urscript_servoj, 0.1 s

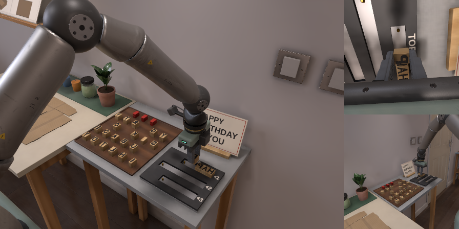R joints 11 40 -11 96 14 41 61, 578 -179 60, 8 0 -100, 100 0 8, 25. Torso joints 496. Base. Camera 15 -483 645, 68 48 -56, 58 -81 2
servoj([0.1899, 0.7043, -0.1966, 1.6740, 0.2374, 0.7126, 1.0614])
rq_move(197)
set_torso([0.496])
set_base([0.000, 0.000, 0.0000])

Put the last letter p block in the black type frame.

servoj([0.1920, 0.7192, -0.1936, 1.6737, 0.2410, 0.6990, 1.0589])
rq_move(255)
